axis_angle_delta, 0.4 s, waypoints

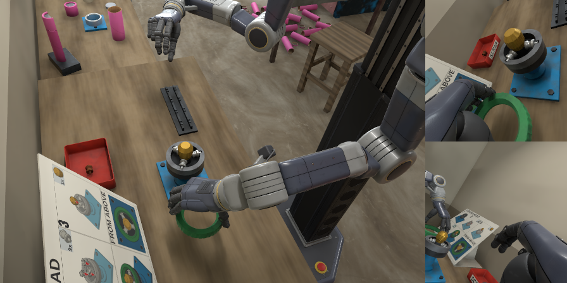R 397 -293 207, 30 69 -65, 42 52 74, 54, tips 15 12 125, 24 81 125, 6 82 125, -10 40 66, -22 39 59. L 434 144 98, 0 0 -100, -67 75 0, 96, tips 15 12 123, 22 -107 124, 3 -106 125, -13 -102 122, -27 -96 107. Base. Camera 578 496 761, -26 -61 -75, -94 33 6

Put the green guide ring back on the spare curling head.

right position: 0.1 0.0 0.0; gripper: 5.5; thumb: 0.0 -0.1 0.0; index: 0.0 0.0 0.0; ring: 0.0 0.0 0.0; little: 0.0 0.0 0.0
left position: 3.9 -6.0 8.3; rotation: 0.01 0.01 1.00 26.9; gripper: 8.8; thumb: 0.0 -4.6 0.3; index: -0.1 2.6 0.5; middle: 0.1 1.4 0.1; ring: 0.0 0.5 0.1; little: -0.1 -0.3 -0.2
base: 0.0 0.0 0.0
